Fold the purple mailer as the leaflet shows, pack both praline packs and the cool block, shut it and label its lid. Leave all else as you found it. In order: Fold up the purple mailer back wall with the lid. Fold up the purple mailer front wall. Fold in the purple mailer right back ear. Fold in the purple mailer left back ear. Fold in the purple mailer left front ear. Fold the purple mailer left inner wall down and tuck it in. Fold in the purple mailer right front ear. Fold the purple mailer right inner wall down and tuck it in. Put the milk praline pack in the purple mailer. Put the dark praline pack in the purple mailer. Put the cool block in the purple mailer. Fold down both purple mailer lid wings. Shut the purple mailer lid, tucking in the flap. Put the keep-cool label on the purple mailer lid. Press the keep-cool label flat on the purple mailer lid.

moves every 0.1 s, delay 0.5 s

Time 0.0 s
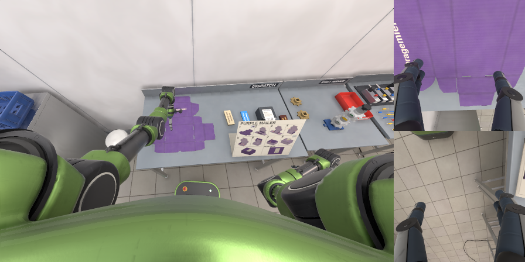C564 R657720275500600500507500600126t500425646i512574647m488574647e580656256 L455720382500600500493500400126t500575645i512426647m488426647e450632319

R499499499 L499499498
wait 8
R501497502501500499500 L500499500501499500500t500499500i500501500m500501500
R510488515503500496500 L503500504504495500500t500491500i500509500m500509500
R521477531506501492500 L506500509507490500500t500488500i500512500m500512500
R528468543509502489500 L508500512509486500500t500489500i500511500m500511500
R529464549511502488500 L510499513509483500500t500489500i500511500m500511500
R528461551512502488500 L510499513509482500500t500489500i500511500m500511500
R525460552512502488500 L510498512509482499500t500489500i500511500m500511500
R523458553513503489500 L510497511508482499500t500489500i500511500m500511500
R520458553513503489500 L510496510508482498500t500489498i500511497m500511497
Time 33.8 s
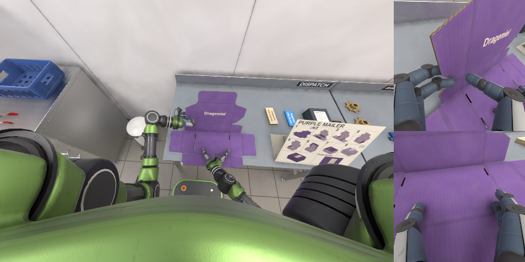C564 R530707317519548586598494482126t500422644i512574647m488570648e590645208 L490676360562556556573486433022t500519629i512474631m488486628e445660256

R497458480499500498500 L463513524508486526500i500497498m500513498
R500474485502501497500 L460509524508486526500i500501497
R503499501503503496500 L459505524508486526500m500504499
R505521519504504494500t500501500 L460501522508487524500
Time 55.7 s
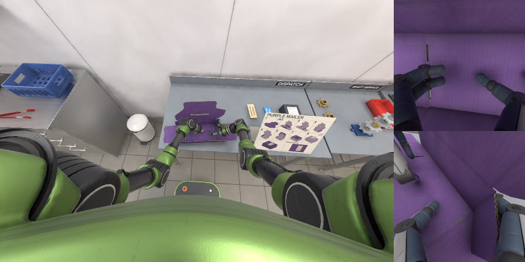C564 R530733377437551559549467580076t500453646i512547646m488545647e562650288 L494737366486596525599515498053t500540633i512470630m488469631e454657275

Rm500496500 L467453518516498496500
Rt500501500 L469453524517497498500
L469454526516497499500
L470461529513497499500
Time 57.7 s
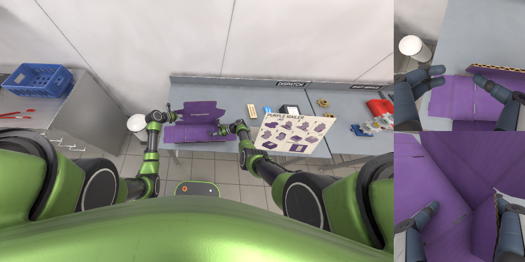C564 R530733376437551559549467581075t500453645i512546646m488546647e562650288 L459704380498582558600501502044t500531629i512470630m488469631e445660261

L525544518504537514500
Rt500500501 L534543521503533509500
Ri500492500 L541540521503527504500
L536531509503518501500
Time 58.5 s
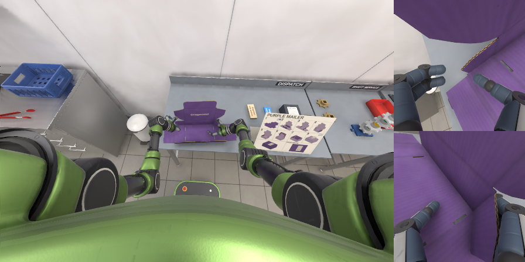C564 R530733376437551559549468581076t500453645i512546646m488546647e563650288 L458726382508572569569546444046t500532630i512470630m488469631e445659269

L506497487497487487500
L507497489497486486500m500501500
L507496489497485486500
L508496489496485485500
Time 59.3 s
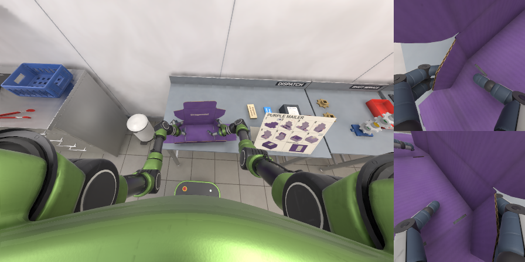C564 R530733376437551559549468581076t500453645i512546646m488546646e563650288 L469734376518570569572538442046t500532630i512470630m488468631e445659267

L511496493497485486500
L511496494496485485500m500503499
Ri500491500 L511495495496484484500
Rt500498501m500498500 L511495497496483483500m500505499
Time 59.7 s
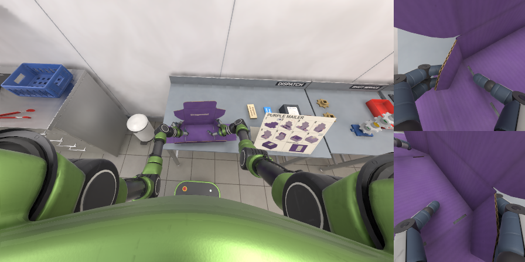C564 R530733376437551559549468581076t500453645i512546646m488546646e563650288 L472732373518571568586522454046t500532630i512470630m488468631e446660262

L512495498496482483500m500506498
L512495499496482482500m500507498
L511495499496482482500
Rm500498499 L515496499496485485500m500508498
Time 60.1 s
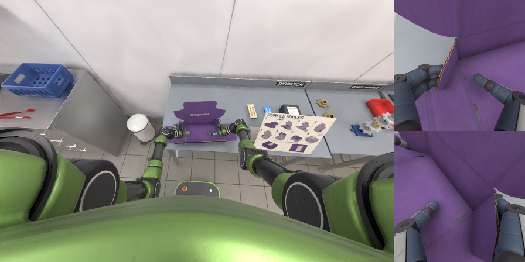C564 R530733376437551559549468581076t500453645i512546646m488546647e563650288 L475731372518570569595506468047t500532630i512469630m488467631e446660258

L523497499497490490500m500507498
L529498501
L531499504
Rt500498500 L529499508m500506498
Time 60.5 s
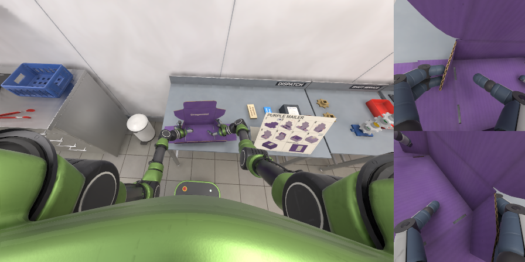C564 R530733376437551558549468581076t500453646i512546646m488546647e563650288 L479730371518570569598487487047t500532630i512470630m488467631e446660255

L526499511i500501500m500504498
L523499514i500503500m500498500
L519500516i500504500m500496501
Rm500499500 L513500515m500495502
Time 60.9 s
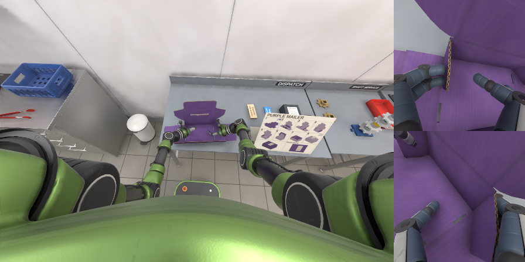C564 R530733376437551558549468581076t500453646i512546646m488546646e563649288 L485729371519571568596473501045t500532630i512470630m488469631e446660254

L508500510
hold
L501499501
Rt500499500
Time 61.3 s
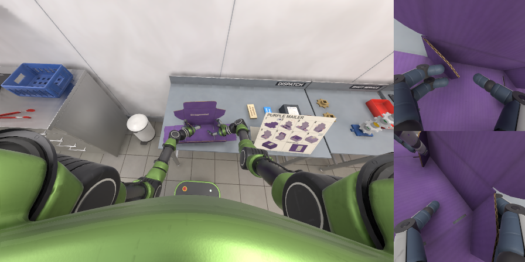C564 R530733376437551558549468581076t500453646i512546646m488546646e563649288 L493729374519571568596473502044t500532630i512468631m488474629e447660259

hold
Ri500492501
Rt500499500
Rm500499501
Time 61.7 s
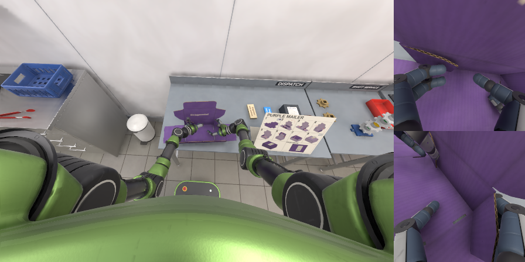C564 R530733376437551558549468581076t500453646i512545647m488546646e562650288 L497729378519570568596473502045t500532630i512470631m488470631e448660263

Ri500493500 L499499500
hold
Rm500499500 Li500500499
hold
Li500499500
Ri500493499
L497500498
L488500489i500498501
L478500480
L471500479
Ri500494500 L469499485i500499500
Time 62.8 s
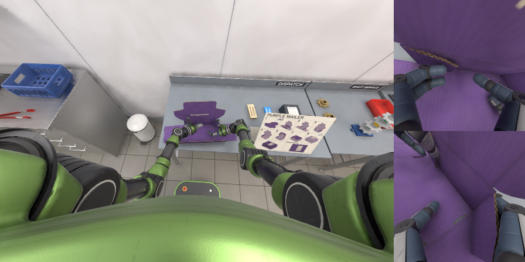C564 R530734376437551559549468581076t500453645i512546647m488546647e562650288 L497728378519570568596473502045t500532630i512471630m488470631e448660263

L468500491
Rm500499499 L469501495501501501500i500501500
L475502497502505506500i500501500
Ri500494500 L482503498503511511500
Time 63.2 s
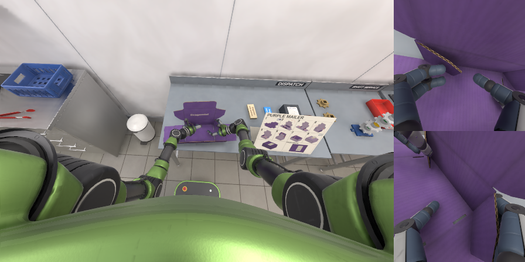C564 R530734376437551558549468581076t500453645i512545646m488546647e562650288 L493729374519571568596473502045t500532630i512469631m488470631e447660260

Rt500499501 L486504499504515516500t500497499
Rm500499500 L487506499504517518500
L486509498504518519500t500492498
L485508495504518518500t500489498
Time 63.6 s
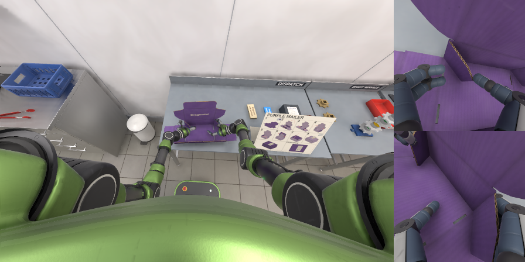C564 R530734376437551558549468581076t500453645i512546646m488546646e563650288 L483729371519570569596473501046t500533630i512469631m488470631e445660254

L480498483503515511500t500488498
L478477471502513502500
Rt500499500m500499501 L475470455499510495500t500495499
L473474445496509493500t500497499
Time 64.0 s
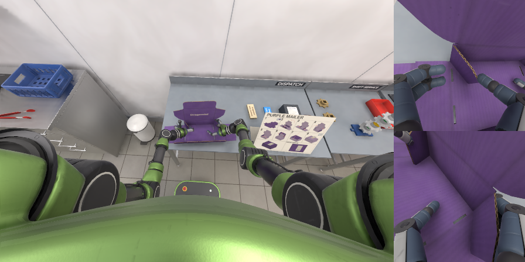C564 R529734376437551558549468581076t500453646i512546646m488546646e562649289 L478728372519570569598489484052t500539630i512469631m488470631e445660256

L473483441492508493500t500502501
L474493441489507493500t500505501
L476507447487504492500
L478521455487501493500
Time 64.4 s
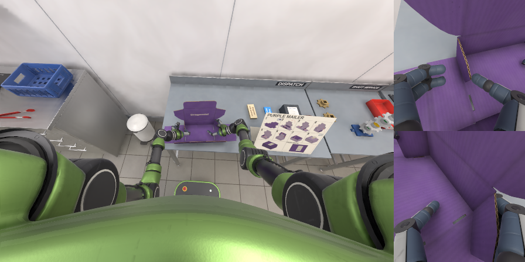C564 R530733376437551558549468581076t500453646i512546646m488546646e563650288 L473726365523570568595500468041t500528629i512469631m488470631e446660253

L484534474489501495500
L489539494493502497500
Ri500494501 L492528514
L493512527
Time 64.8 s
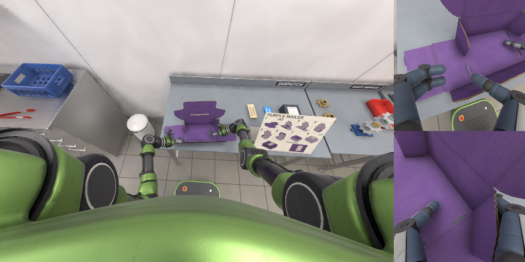C564 R530734376437551558549468581076t500453645i512546646m488546647e563649289 L464721347535573559591489460043t500530629i512469631m488470631e448659241

L497499535
Ri500494500 L503494539
L511493538
L517494534500501499500
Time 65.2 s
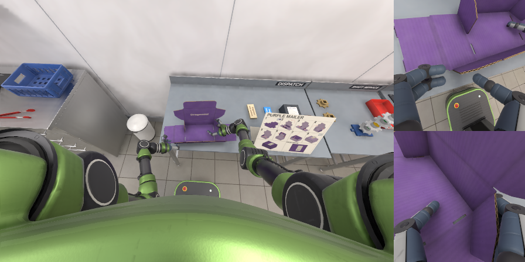C564 R530734376437551558549468581076t500453645i512546646m488546647e563649289 L459731339540576551589480460045t500531629i512469631m488470631e450659242

L520496526500504494500
L520499518501508488500
L520501513501511483500
L519501509500511482500
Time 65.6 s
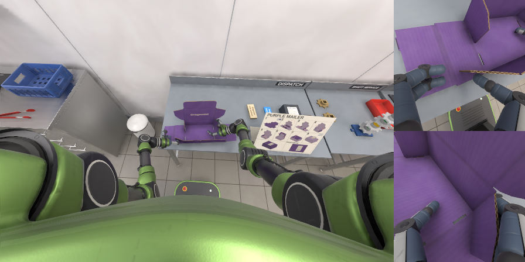C564 R530734376437551559549468581076t500453645i512546647m488546647e563650288 L458732350540577550589479460045t500532629i512469631m488470631e446660253

Rm500498499 L518500505495508486500
Ri500495499 L517499501489504491500
L517498497484501496500
Rt500499501m500499500 L517498495483500498500
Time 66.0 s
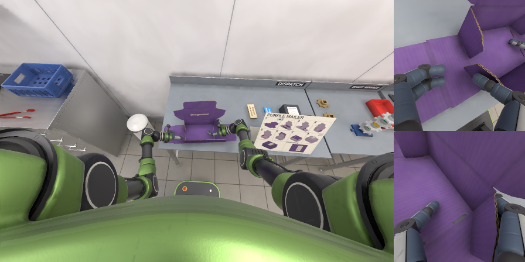C564 R530734376437551559549468581076t500453645i512546647m488546647e563650288 L465731358549574547585473455045t500531629i512469631m488470631e443660262

L521499491487500499500t500501501
L525499489492500501500
L523499487493499505500
L516499487491498509500
